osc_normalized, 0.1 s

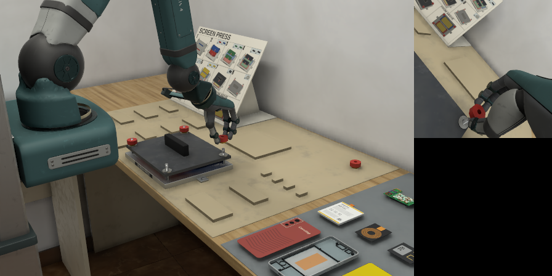R 498 109 92, 11 3 -99, 97 20 12, 21, tips 15 27 124, 24 64 126, 6 63 125. Base. Camera -175 -924 568, 48 80 -36, 85 -53 -3

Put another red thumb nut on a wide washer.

[0.004, 0.003, -0.031, 0.000, 0.000, 0.000, 0.86, 0.000, 0.000, 0.000, 0.000, 0.000, 0.000, 0.000, 0.000, 0.000, 0.000, 0.000, 0.000]
